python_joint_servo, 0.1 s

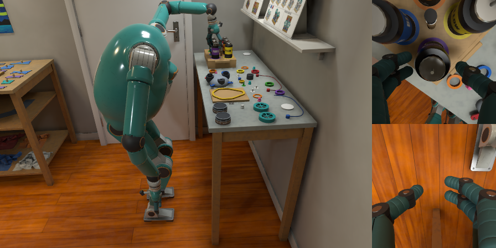R joints 8 36 -61 65 4 -28 -25, 41 -310 314, -1 -1 -100, -1 100 -1, 30, tips 0 -24 145, 12 23 147, -12 23 147. L joints 75 110 -49 108 98 -82 151, 448 482 965, 15 11 -98, 60 -80 0, 61, tips 0 39 145, 12 -38 147, -12 -38 146. Torso joints 411. Base. Camera 211 -1323 1435, 1 86 -51, 100 -3 -4
right.servo_j([0.132, 0.622, -1.066, 1.137, 0.071, -0.491, -0.437])
right.gripper.move(0.030)
right.move_thumb(0.000, -0.024, 0.145)
right.move_index(0.012, 0.023, 0.147)
right.move_middle(-0.012, 0.023, 0.147)
left.servo_j([1.310, 1.921, -0.861, 1.885, 1.711, -1.424, 2.628])
left.gripper.move(0.061)
left.move_thumb(0.000, 0.039, 0.145)
left.move_index(0.012, -0.038, 0.147)
left.move_middle(-0.012, -0.038, 0.146)
torso.move(0.411)
base.move(0.000, 0.000, 0.000)

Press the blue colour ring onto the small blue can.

right.gripper.move(0.029)
right.move_thumb(0.000, -0.024, 0.146)
left.servo_j([1.343, 1.920, -0.822, 1.860, 1.732, -1.496, 2.613])
left.move_thumb(0.000, 0.040, 0.145)
